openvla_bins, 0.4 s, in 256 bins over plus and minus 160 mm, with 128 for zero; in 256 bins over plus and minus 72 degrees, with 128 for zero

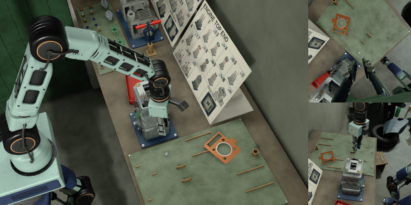R 32 84 1520, 8 60 80, -20 79 -57, 23. Base. Camera 1469, -7 -60 -80

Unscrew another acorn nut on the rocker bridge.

121 78 97 134 173 189 43 128 128 128
